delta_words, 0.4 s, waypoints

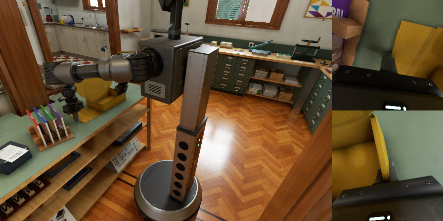R -366 660 1287, -39 89 22, 48 -1 88, 10. L -553 666 930, 0 100 -1, 47 1 88, 0. Base. Camera 1479, 3 52 85, 100 -5 0

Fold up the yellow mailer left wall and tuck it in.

R left 1 down 14 away 1 tipleft 1 close 1 L up 17 away 4 tipaway 2 tipright 1 open 1 B500500500
